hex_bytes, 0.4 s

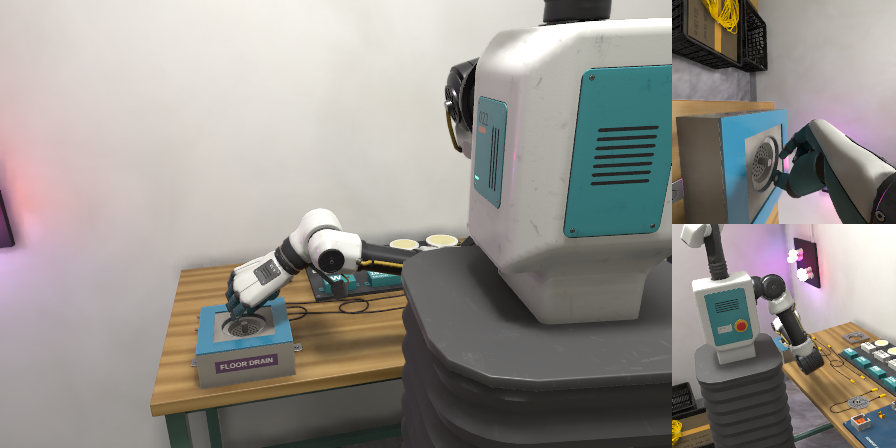R -192 467 824, -46 76 45, -71 0 -71, 8, tips 15 30 125, 15 64 126, 7 43 74, -10 40 66, -22 39 59. Base. Camera 1384, -1 34 94, 100 4 0

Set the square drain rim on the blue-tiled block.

78680176F800800800EAA800800800800800800800800800800800800800800800800800800
